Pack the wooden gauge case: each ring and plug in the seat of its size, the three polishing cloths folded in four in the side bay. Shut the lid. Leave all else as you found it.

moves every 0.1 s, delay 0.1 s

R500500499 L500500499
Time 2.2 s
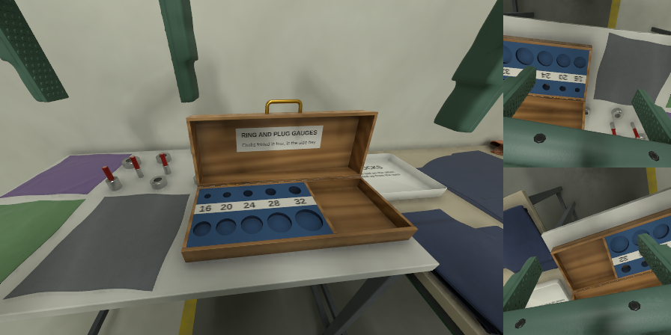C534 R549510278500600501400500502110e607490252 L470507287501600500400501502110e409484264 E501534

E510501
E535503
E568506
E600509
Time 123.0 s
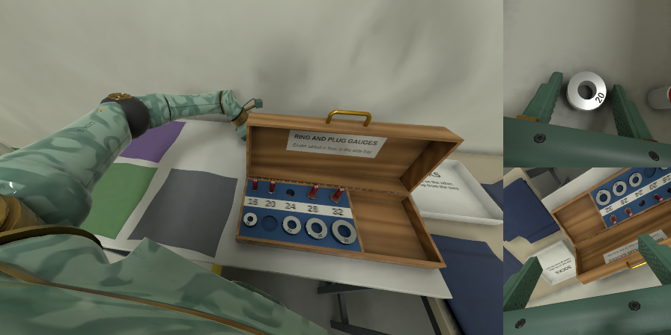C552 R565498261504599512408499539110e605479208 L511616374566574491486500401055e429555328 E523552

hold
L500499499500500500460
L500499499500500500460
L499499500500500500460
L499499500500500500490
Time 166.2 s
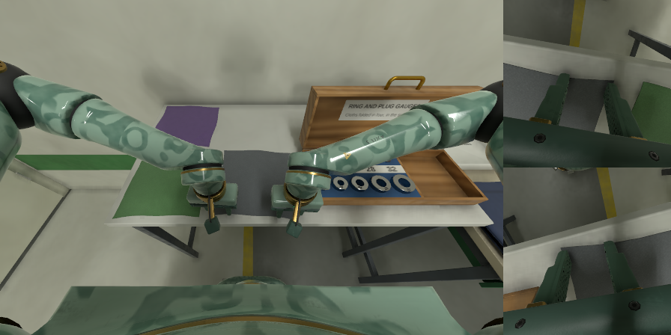C554 R524618293500600500400500505039e591537301 L476618295500600500400500505041e411532303 E500554

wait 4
R500499499
hold
hold
hold
L500500500
R500501499 L500501500
R500502499 L500502499
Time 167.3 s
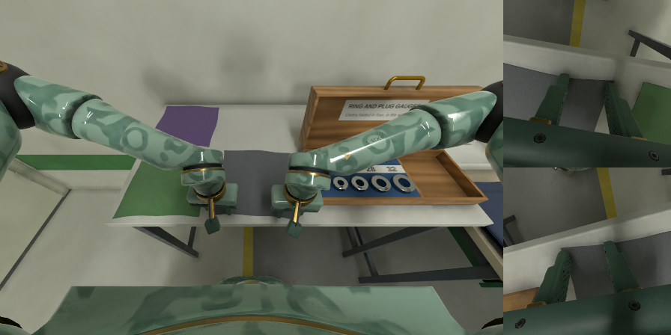C554 R524618293500600500400500505039e591537301 L475618295500600500400500505041e411533303 E500554

R500503500 L500503499
R500502500 L500503499500500500497
R500503500
hold
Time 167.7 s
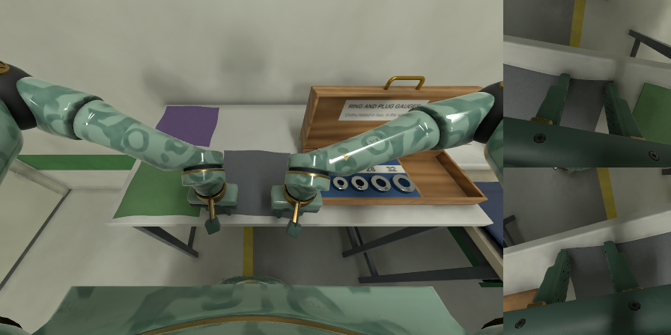C554 R524618293500600500400500505039e591538301 L476618295500600501400500505038e411533303 E500554

R500502500
R499502500499500500495 L500502500499500501496
R498502500 L501502500
R498502499500500500494 L502502500500500500495
R498502499 L502502499
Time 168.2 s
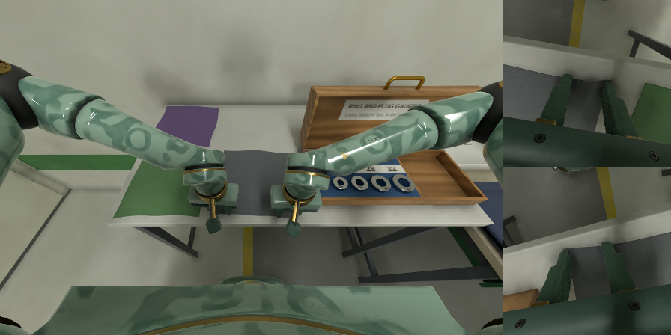C554 R523618293500600500400500505029e590538302 L476618295500600500400500505030e411533303 E500554

R498502499500500500495 L502502499500500500494
R497502500 L502502499
R497502500500500500495 L502502499499500500495
R497502500 L503502499
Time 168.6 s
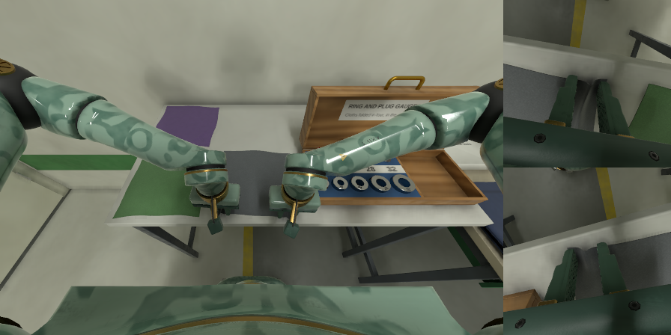C554 R522618293500600500400500505020e589538302 L477618295500600500400500505020e412533304 E500554

R498502500499500500495 L503502499500500501495
R497502500 L503502499
R497502500500500500495 L502503499500500500495
R497502499 L502502500
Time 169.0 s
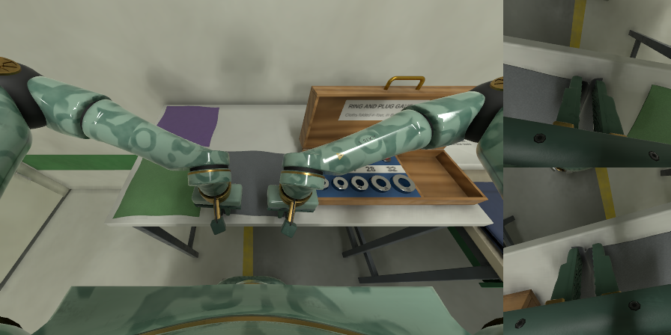C554 R521618293500600500400500505010e588538303 L478618295500600500400499505009e414533304 E500554

R497502499500500500497 L502502500499501500497
L503502499
R498502500500500500495 L503502499500500500500
R497502500 L503502499
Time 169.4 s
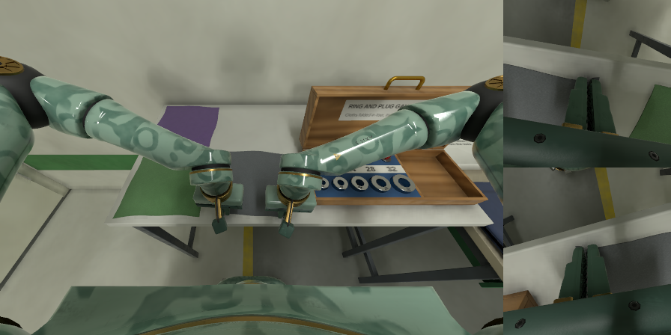C554 R521618293500600500400500505003e587538303 L479618295500600500400500505004e415533304 E500554

R497502500 L503502499
hold
hold
hold
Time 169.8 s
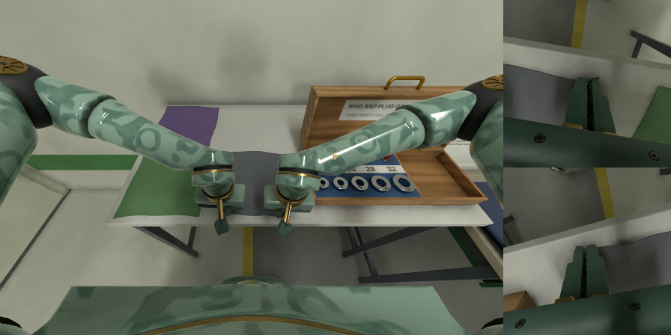C554 R520618293500600501400500505003e586538303 L480618295500600500400500505004e415533305 E500554

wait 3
R500498502499500501500 L500498502
R500493504 L500493505
R500486508 L501487508499500500500
R500482510499500500500 L501482510
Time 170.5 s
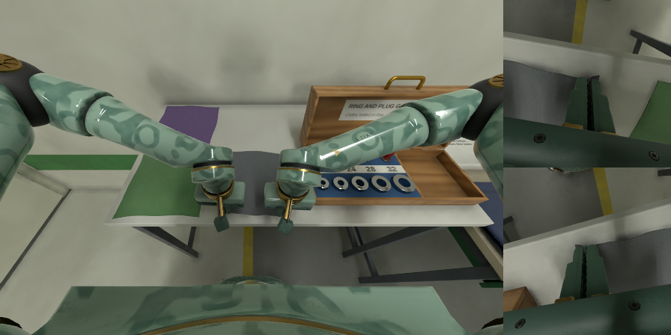C554 R520615295499600500400499505003e587536302 L480615297500600499400500505003e415531304 E500554

R500480513 L501481513499500500500
R500482516498500500500 L501482515498500500500
R501483518498500500500 L501483518
R501484519498500500500 L501484519499500500500
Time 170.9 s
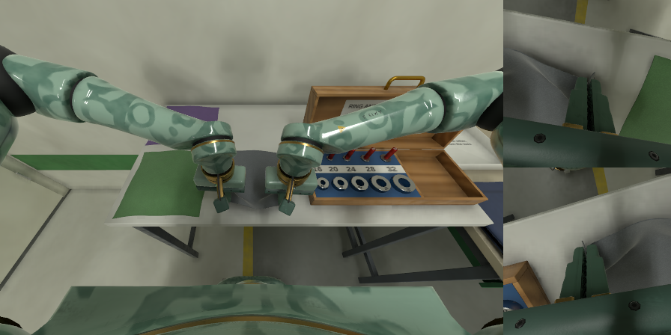C554 R520607301499600497400500505003e589531302 L480608303500600497400500505003e413526303 E500554

R501485520 L501484519498500500500
R501485520499500500500 L501485519498500500500
R501485520498500500500 L501485520498500500500
R501486519 L501486520
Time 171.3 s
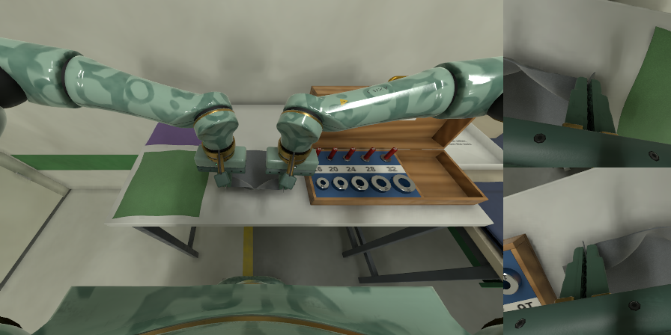C554 R520601310499600494400499505003e589527301 L481601311500600494400500505003e414523303 E500554

R501487520499500500500 L501487520498500500500
R501487521498501500500 L501488521
R501491523 L501491522498500501500
R501496524498500500500 L502495523498500501500
